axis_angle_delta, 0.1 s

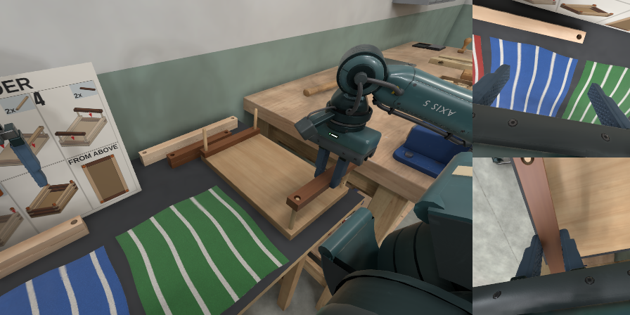R 249 -412 109, -1 0 -100, 100 -1 -1, 25. L 475 73 192, 0 0 -100, 0 -100 0, 110. Base. Head -39 38. Camera 96 -54 425, 61 -50 -61, -63 -78 0

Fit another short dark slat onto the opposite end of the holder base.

right position: -0.1 0.1 -1.9; rotation: 0.34 -0.63 0.70 0.1; gripper: 1.7
left position: 0.0 0.0 0.0
